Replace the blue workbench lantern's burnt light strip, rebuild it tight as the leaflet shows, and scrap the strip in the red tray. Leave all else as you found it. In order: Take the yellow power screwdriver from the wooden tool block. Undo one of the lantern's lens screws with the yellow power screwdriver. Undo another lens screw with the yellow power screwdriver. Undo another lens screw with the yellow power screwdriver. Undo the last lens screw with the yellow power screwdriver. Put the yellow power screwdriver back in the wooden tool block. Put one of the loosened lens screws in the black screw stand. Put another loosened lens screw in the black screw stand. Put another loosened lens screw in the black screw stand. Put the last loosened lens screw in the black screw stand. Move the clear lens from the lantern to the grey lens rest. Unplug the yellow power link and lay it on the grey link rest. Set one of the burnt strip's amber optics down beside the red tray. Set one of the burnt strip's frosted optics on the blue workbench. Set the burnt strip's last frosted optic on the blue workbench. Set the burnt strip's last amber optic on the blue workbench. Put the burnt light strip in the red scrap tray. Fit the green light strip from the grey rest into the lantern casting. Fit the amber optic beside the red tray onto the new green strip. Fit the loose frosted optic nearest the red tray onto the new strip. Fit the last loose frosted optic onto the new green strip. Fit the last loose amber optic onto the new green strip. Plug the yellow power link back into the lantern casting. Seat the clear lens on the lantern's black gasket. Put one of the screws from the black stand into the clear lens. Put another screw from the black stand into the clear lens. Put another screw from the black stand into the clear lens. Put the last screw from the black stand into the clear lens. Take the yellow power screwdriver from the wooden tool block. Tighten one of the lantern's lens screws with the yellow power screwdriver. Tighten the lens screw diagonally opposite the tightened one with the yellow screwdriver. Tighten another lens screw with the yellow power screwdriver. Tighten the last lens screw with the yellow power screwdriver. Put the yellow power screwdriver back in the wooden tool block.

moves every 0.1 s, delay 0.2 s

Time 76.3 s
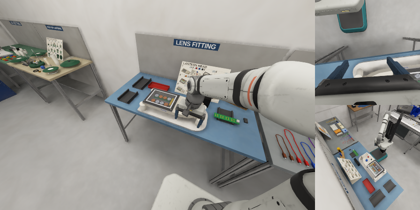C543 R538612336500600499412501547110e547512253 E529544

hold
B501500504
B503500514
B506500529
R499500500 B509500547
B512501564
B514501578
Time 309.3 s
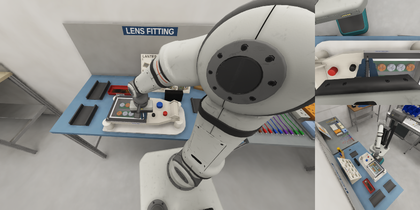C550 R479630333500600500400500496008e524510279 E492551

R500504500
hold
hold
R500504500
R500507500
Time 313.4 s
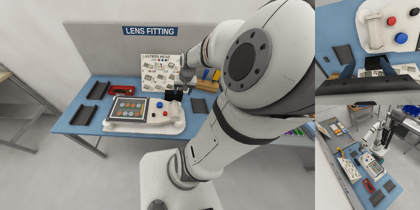C550 R542610369507599515401505514070e532510279 E492551

R552490537503503498500
R552489537504502498500
R553489537504502499500
R553489537504502499500
R552489537503502499500
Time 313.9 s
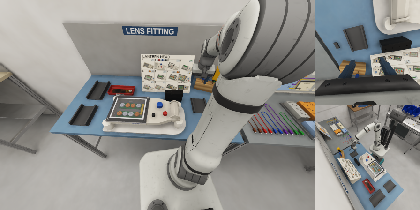C550 R569604388509597520402505519070e539513295 E492551

R552489537504503499500
R553489537505504499500
R553489537507505499500
R551491537511508499500
R547494536513510499500
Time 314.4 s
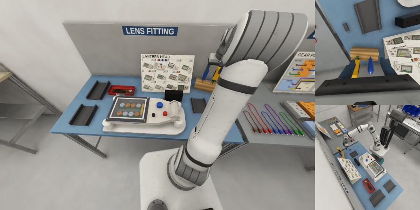C550 R596598408511596526403504525070e551521312 E492551

R534504528510507499500
R519513519506503500500
R508512510
R502504504501501499500
hold
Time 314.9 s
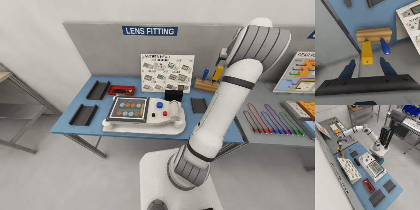C550 R614600422514591539406500535070e559527320 E492551

R499500500
R501502501500500500486
R502507505
R503514509
R505522513
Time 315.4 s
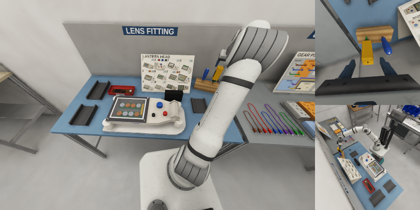C550 R614601423516591539407500536070e560528321 E492551

R506527514
R505528513
R504526512
R504523510
R504519508
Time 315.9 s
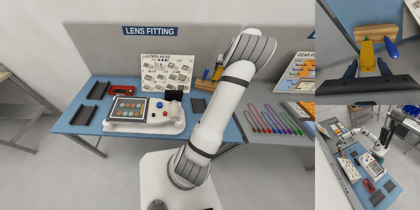C550 R617613429515591539407500536056e564535329 E492551

R502511504
hold
hold
hold
R500500500500500500460
